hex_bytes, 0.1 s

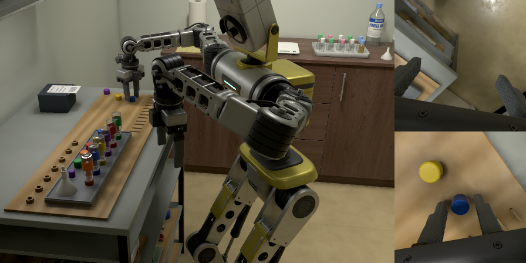R -254 707 1730, 0 100 0, 60 0 80, 40. L -61 547 991, 0 100 0, 39 0 -92, 110. Base. Camera 1607, 0 45 90, 100 -1 0

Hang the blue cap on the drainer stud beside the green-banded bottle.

7FF80180A800800800A23800800800800800800000800800800
